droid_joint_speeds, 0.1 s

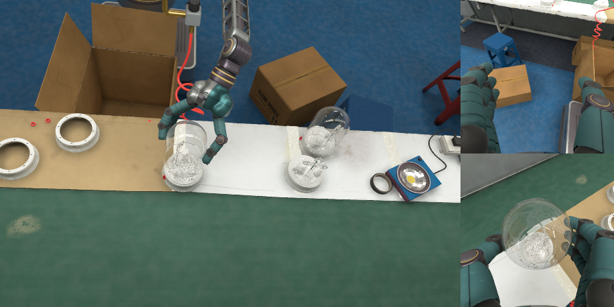R joints 42 67 -90 46 41 49 138, 234 -1222 968, -40 -60 -69, -83 56 0, 141, tips 0 -86 232, 37 77 235, 0 83 235, -37 80 234. L joints 3 39 -9 123 81 45 -69, 614 -24 895, 22 -83 -52, -96 -28 3, 202, tips 0 120 232, 37 -117 234, 0 -117 234, -37 -117 234. Torso joints 25. Camera 172 -1896 2091, 16 49 -86, 99 -4 16

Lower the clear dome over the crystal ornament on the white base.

[0.03, 0.17, -0.02, 0.03, 0.12, -0.11, 0.05, 0.38, 0.000, 0.000, 0.000, 0.000, 0.000, 0.000, 0.000, 0.000, 0.000, 0.000, 0.000, 0.000, 0.00, -0.01, 0.00, 0.00, -0.01, 0.00, 0.01, 0.00, 0.000, 0.000, 0.000, 0.000, 0.000, 0.000, 0.000, 0.000, 0.000, 0.000, 0.000, 0.000, -0.003]
